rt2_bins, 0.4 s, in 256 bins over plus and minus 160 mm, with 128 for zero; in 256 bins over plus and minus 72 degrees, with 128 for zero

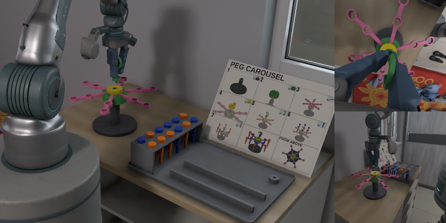R 598 115 216, -1 -1 -100, -98 21 1, 6. Base. Camera -744 -704 835, 82 37 -44, 43 -90 3

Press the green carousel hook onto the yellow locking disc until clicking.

0 129 134 117 128 128 128 255 128 128 128
